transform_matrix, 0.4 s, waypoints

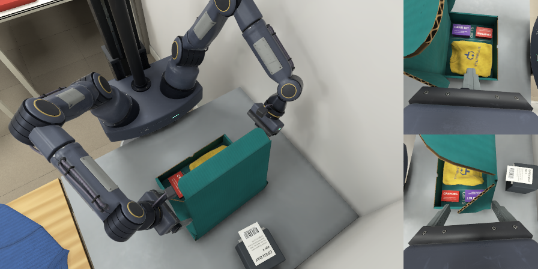R 570 -137 219, -8 54 -84, 99 15 0, 100. L 497 189 220, 4 -54 -84, -100 -6 0, 0. Base. Camera 781 -181 985, -43 27 -86, 52 85 0
right matrix: -0.131 0.988 -0.082 0.570 0.828 0.154 0.540 -0.137 0.546 0.003 -0.838 0.219; gripper: 0.100
left matrix: 0.049 -0.998 0.036 0.497 -0.837 -0.061 -0.544 0.189 0.545 -0.004 -0.838 0.220; gripper: 0.000
base: 0.000 0.000 0.000

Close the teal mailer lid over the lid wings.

right matrix: -0.136 0.986 -0.094 0.567 0.826 0.165 0.540 -0.135 0.548 -0.004 -0.837 0.216
left matrix: 0.056 -0.997 0.043 0.495 -0.836 -0.071 -0.544 0.189 0.545 -0.005 -0.838 0.217
